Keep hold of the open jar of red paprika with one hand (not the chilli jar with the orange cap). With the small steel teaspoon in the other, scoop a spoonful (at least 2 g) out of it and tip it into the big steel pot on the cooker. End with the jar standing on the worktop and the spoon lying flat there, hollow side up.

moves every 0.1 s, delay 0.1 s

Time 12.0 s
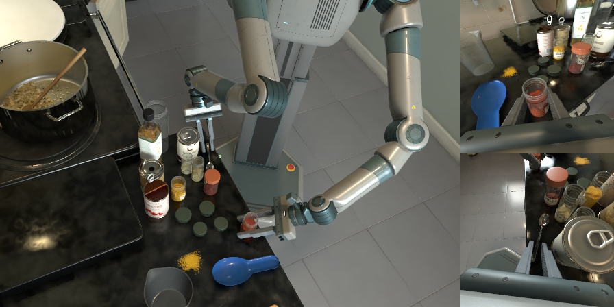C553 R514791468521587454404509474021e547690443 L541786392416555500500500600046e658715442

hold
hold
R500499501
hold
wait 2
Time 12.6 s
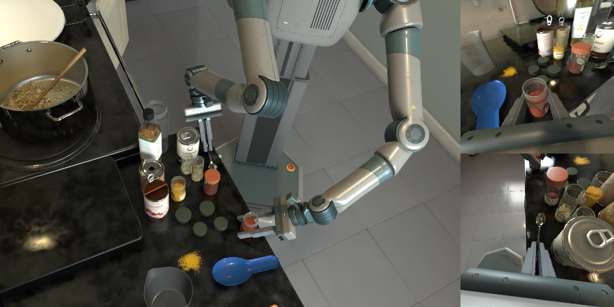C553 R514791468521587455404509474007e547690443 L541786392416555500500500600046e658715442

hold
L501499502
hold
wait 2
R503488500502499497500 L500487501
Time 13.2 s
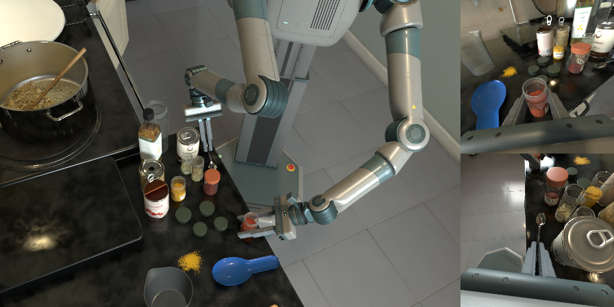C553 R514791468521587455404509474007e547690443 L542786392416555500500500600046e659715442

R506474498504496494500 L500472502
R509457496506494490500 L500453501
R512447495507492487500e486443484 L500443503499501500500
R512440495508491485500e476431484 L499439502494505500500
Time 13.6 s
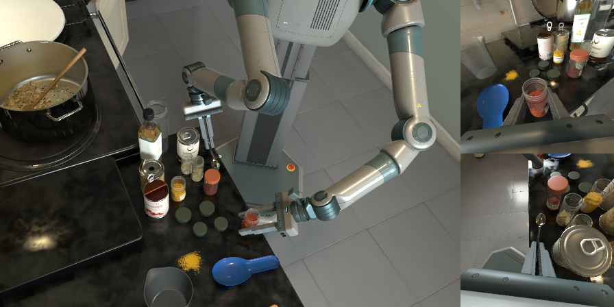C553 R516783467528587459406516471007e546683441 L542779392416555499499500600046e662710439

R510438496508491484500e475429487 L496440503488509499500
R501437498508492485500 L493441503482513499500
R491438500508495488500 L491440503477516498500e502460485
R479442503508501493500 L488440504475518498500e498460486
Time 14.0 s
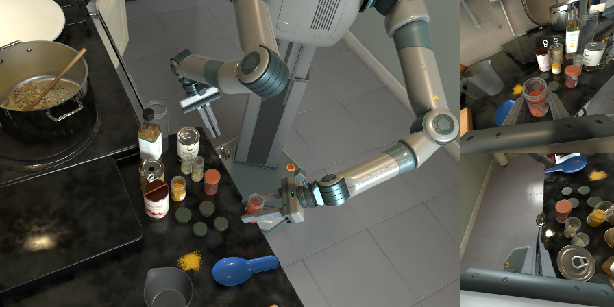C553 R519759465549583473415538464007e537654436 L540755392417556500511516598046e668691431

R469447505507506497500 L483440506474518498500e494460487
R462451507507508500500 L473444509475516499500e484463487
R459453508506509500500 L464449512477513500500
R457455508506509501500 L454457514480507501500
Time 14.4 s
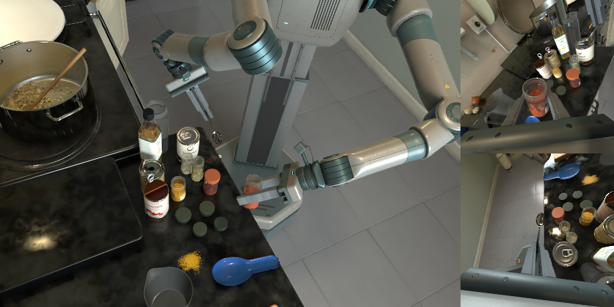C553 R508740467550583477414544473007e528637437 L533735394418557499531545584046e664676426

R457456509506509501500 L448464515483502503500
R459457508506508501500 L445472517486499504500
R462459508505507501500 L446477519488499504500e459494496
R462458507505508501500 L446480520489499504500
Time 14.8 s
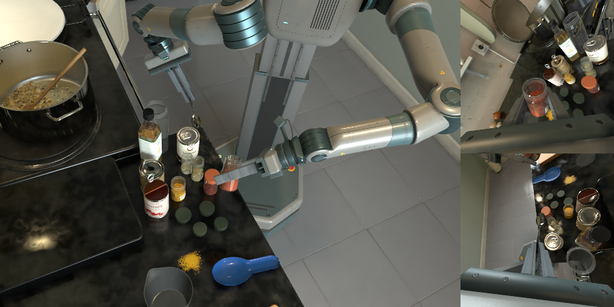C553 R493724469547586478412545486007e519625440 L514723399416554490532562571046e650664423

R462456507506509501500 L445480519489498504500
R462453504507509502500 L443478518489497505500e454549509
R463452502507509504500e500473511 L442478517489497505500e450554514
R464450499506507510500e514475510 L442479517489497505500e446555520
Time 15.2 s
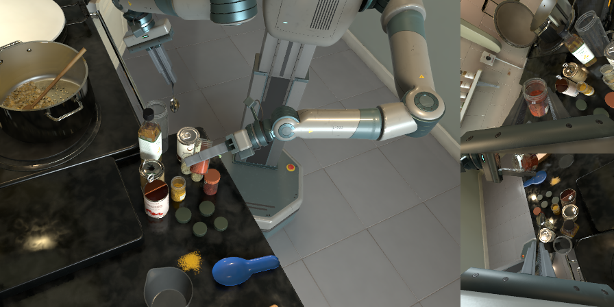C553 R479708471543588480410544499007e515614444 L494716405414548482528573563046e634680426

R466448495505505516500e530478508 L443478517488497504500e443542521
R470447489506503521500e547486506 L444478518488497504500e441527521
R476447484506503525500 L444478519488498504500e441514521
R481453480507503524500e556512498 L443478519488498504500e441507523
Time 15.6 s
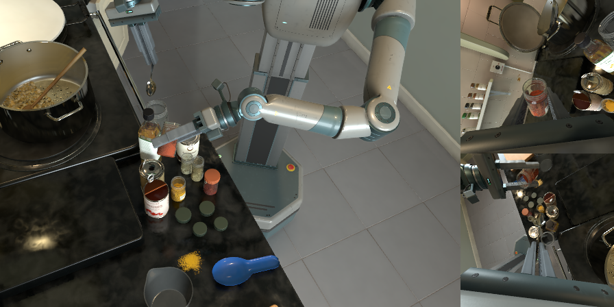C553 R467692469527595484404528507007e524608446 L475710411413542475523581554046e619690431

R485463478507503520500e546522495 L443479519488498504500e440503525
R489480478508502513500 L448482517489498504500e447500524
R492494480507502507500 L456485514491498503500
R496501487505501502500 L472490510494499502500
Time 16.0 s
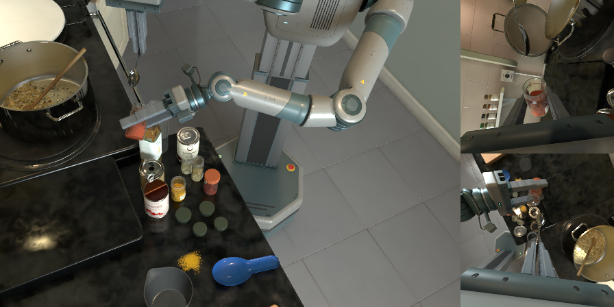C553 R461678461501600493401502512007e542613446 L455702417412533467517588543046e598691439

R500502494 L488494506
hold
hold
L503498502
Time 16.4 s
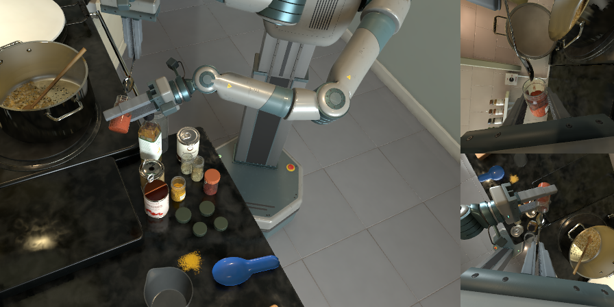C553 R459679458500600498401500513007e543616444 L446700419411530465516591539046e591691443

hold
hold
hold
R500501498
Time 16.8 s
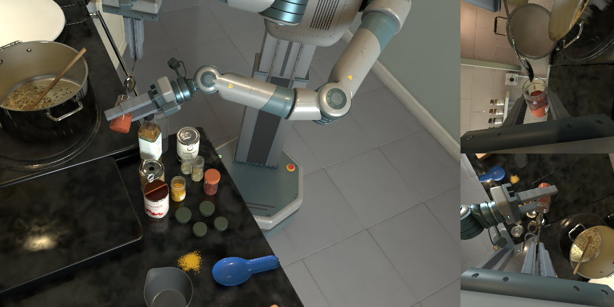C553 R460679457500600497401500513007e543616444 L447700419411530465516591539046e591691444

R501502494501500500500
R501505488502500500500
R500507484503500500500
R499509481504500500500
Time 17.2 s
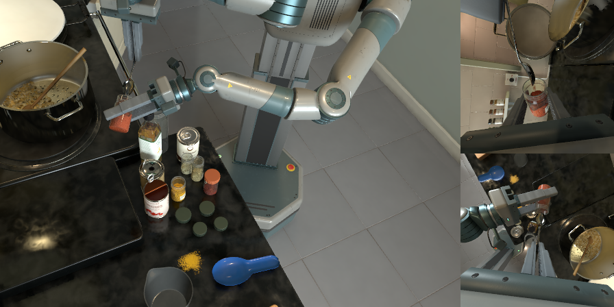C553 R459680455500600499401500513007e543618444 L447700419411530465516591539046e591691443

R498509481503500500500
R499511482501500500500
R499511484498500500500
R500512486496500501500 L502498502
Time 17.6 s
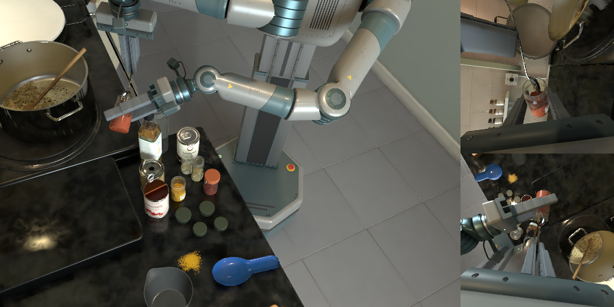C553 R458684448500600503401500513007e543623442 L447701419411530465516591539046e591691444

R500511487495500501500
R500510488494500501500
R500510489493500501500
R500509493490500501500e500499500
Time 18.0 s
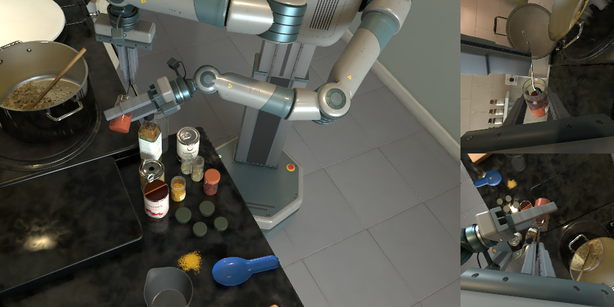C553 R457689442499600497401500513007e543626441 L447700419411530465516591539046e591691443

R501508497487500502500e501495502
R501506501485500502500
R502505504484500503500
R502505506484500503500
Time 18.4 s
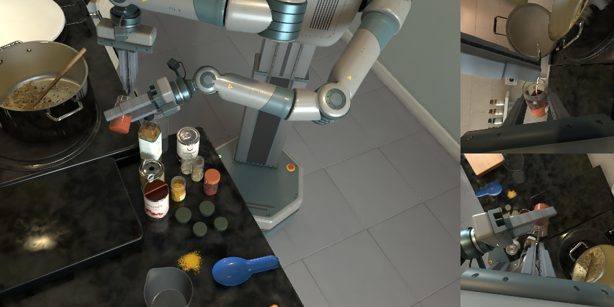C553 R457693440498599483401500513007e543624441 L447701419411530465516591539046e591692443

R502505507484500502500
R503502510488500501500
R503498514492500501500
R503496517496500500500
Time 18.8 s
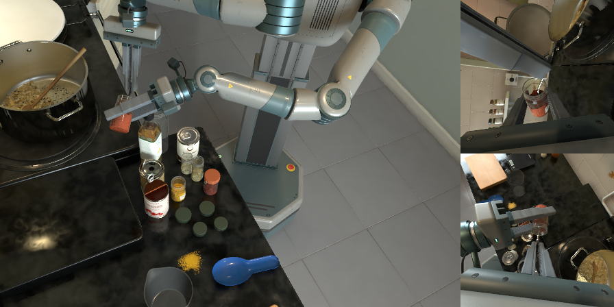C553 R457694442495594465401500513007e541622442 L447700419411530465516591539046e591692443

R504496519497500500500
R504495519497500500500
R504494520497500501500
R504493520
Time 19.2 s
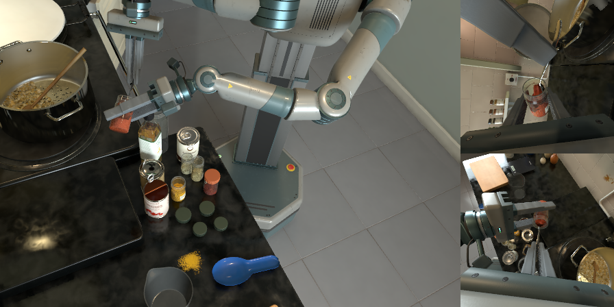C553 R458693449495591460401500513008e538618443 L447700419411530465516591539046e591692443

R504493521498500500500
R504493521498500500500
R503493520497500500500
R503493518
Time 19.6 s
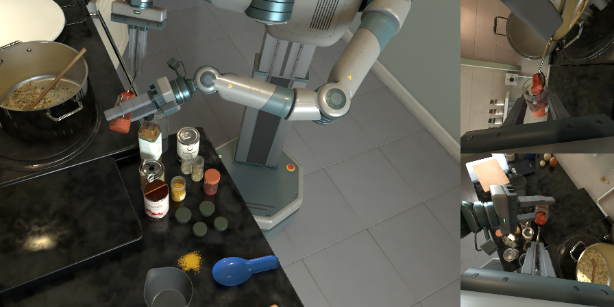C553 R459691455494590457401500513008e536616443 L447700419411530465516591539046e591692443

R503494514498500500500
R503496509
hold
hold
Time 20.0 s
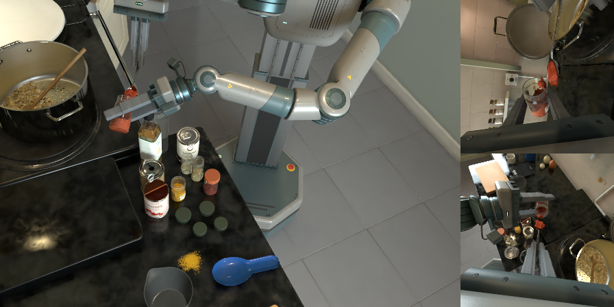C553 R460690460494589455401500513008e532612445 L447700419411530465516591539046e591692443

hold
hold
hold
R502498502
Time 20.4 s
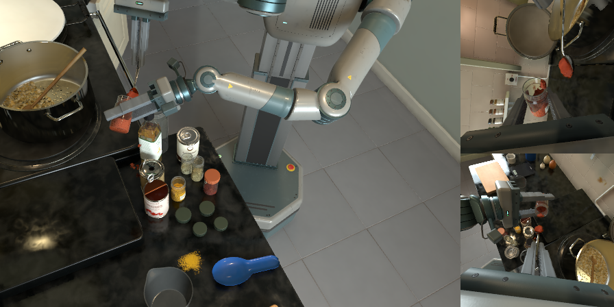C553 R460690460494589455401500513008e532612445 L447700419411530465516591539046e591692443

R503498502
R503498502
hold
hold
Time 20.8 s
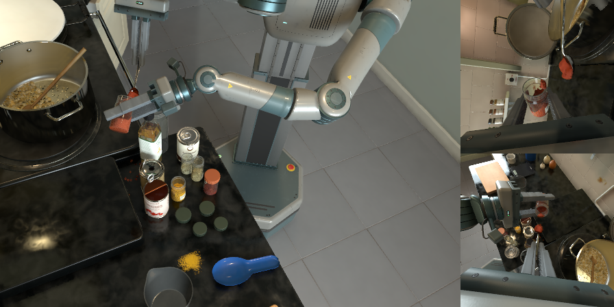C553 R460690460494589455401500513008e533612445 L447700419411530465516591539046e591692443

hold
hold
hold
hold
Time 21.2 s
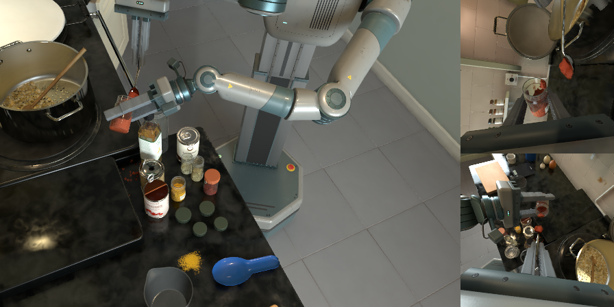C553 R460690460494589455401500513008e533612445 L447700419411530465516591539046e591692443

hold
hold
hold
hold
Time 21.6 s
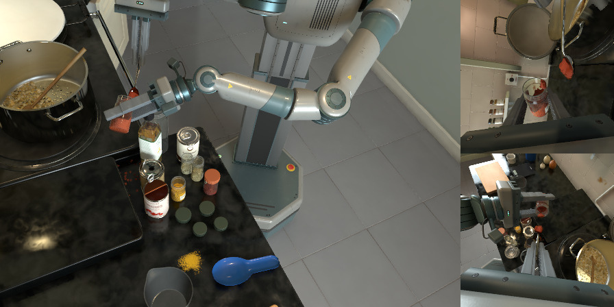C553 R460690460494589455401500513008e533612445 L447700419411530465516591539046e591692443

hold
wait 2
R497499503497499501500e491496501 L505499502504500500500
R492499505494499501500 L508499502508499500500
R485500507491498501500 L513499501514498500500
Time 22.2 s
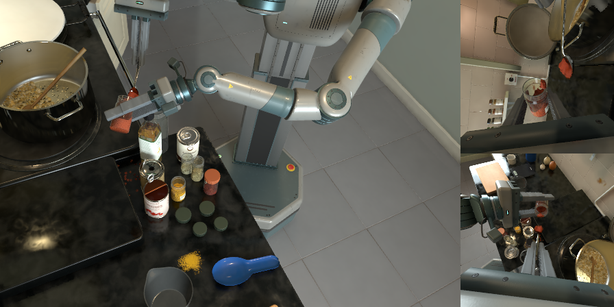C553 R459690461494588454401500512008e532612445 L448701419411531465516590541046e591692443

R480501508489498501500 L515500502518498500500e510496493
R477501509488497501500 L519501501521498500500e513494490
R477502509489498502500 L521501501522498500500e516496490
R476503510490501502500 L527502499522498500500
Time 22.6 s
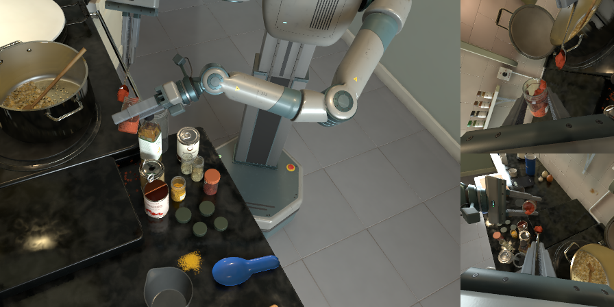C553 R452690463495581442400501509008e515608447 L453701419412539471514578561046e595691441

R475505511492504502500 L534503496522498500500
R472507513493508502500 L543505493521498499500
R468509516495512502500 L550507490520498499500e540506486
R465511518495514501500 L554508487519497499500e545507487
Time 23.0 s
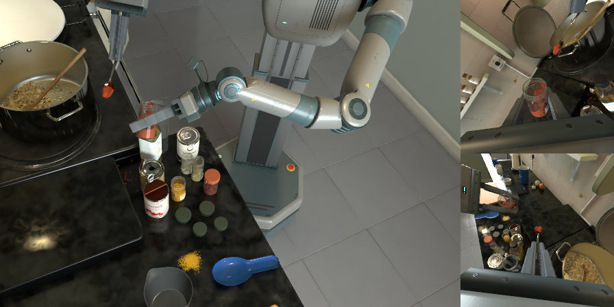C553 R440693467488575434401499517008e495609451 L467704416414547481512556582046e608693436

R464512519495515501500 L556509486518497499500e547506488
R463512520495515501500 L557509487518497499500e547508491
R464511522496516502500 L557509487517498499500e547507493
R467510523497517501500 L557509487517498499500e546508495
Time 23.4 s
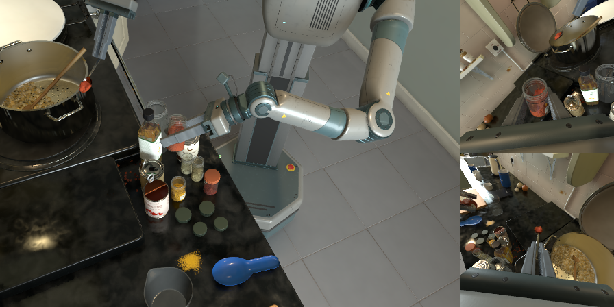C553 R426698474475570434406500535008e481612454 L487707411415551489510536593046e625696432

R471508523499519501500 L557510486517498499500e544507497
R475507523499520501500 L556514486518497499500e542509500
R477506523500520501500 L555517486518497499500
R479506523500520500500 L552524487515497499500
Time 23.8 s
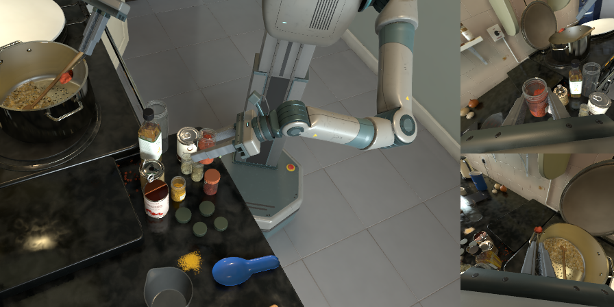C553 R417701481461569439416500554008e477614456 L504711406415553496507518598046e638698431

R480506521501519500500 L547529487511498499500
R480506520503516502500 L541537488507498499500
R481506518507513504500 L537541487504498499500
R483505515513507507500 L533546488502498500500
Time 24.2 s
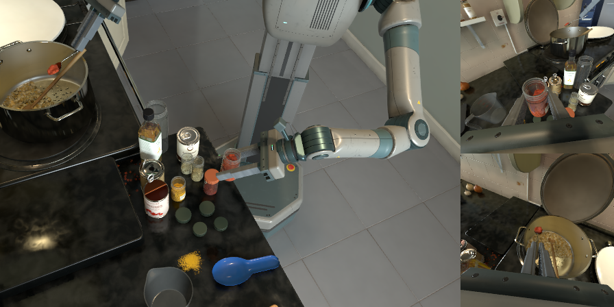C553 R408704489447570453431496572008e477618454 L522725401416554501504504600046e654707436

R487503511518502509500 L531548489501498500500e519521515
R492500506521495510500 L529550489501498500500e516520515
R495496503523490510500 L528549490502498499500
R497495502524487509500 L527550491502498499500
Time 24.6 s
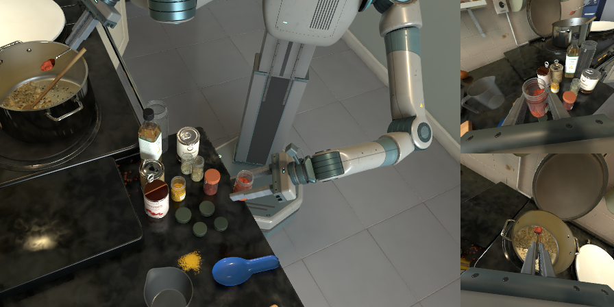C553 R405705491441573467431475568008e484625448 L531741397416554501502502600046e659713440

R497494501524485509500 L525550492
R498495501524485509500 L521548493501498500500
R498495500524485510500 L517545494
R499495498523485510500e533535486 L512543496
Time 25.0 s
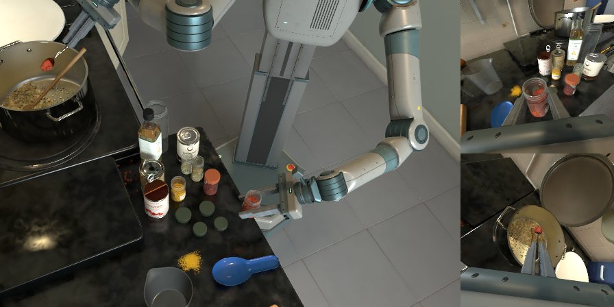C553 R403704491438575478425450543008e494636441 L539759393416555500500500600046e662720446

R499494498523485509500 L508542498
R500495498524485509500 L504541500
R499495498524486509500 L502539501
R500496497524486510500 L501532502e486508506
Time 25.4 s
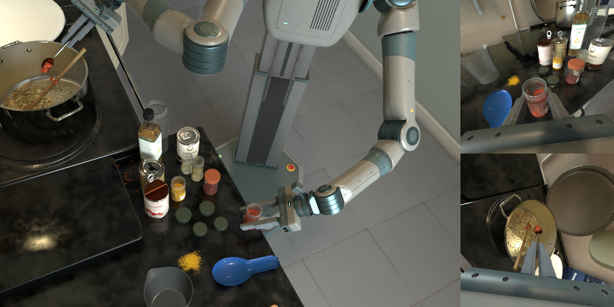C553 R403702490432573488426433511008e504649437 L542774392416555500500500600046e660727451

R500496497523485509500 L501523502
R501496497523485509500 L501516501
R501497498523486509500 L502513501
R501497497520488508500 L501509501
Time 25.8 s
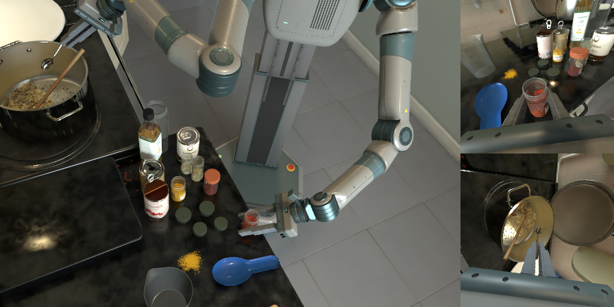C553 R402701488425566497437427473008e515668436 L542784392416555500500500600046e656730453

R501498498516490507500 L501506501
R501498499509494504500
R501499501504497502500
L501499501
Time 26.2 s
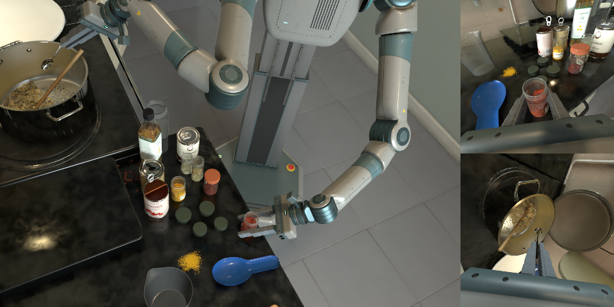C553 R402701487422562500444429458008e519677437 L542786392416555500500500600046e655731454

hold
hold
hold
hold
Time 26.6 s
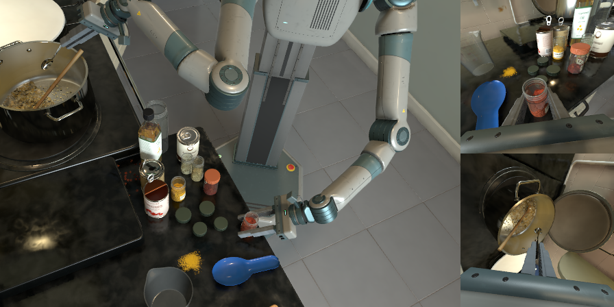C553 R402701487422562499444429457008e520677437 L542786392416555500500500600046e655731454

L501498501
hold
hold
hold
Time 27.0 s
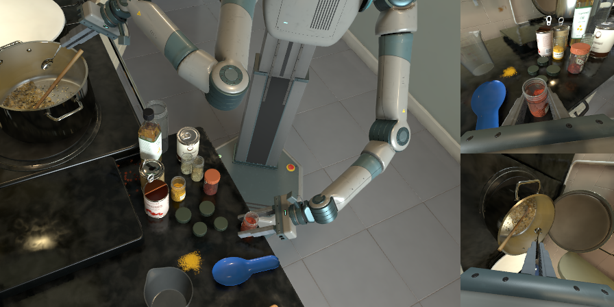C553 R402701487422562499444429457008e520677437 L542786392416555500500500600046e655731454

hold
hold
hold
hold
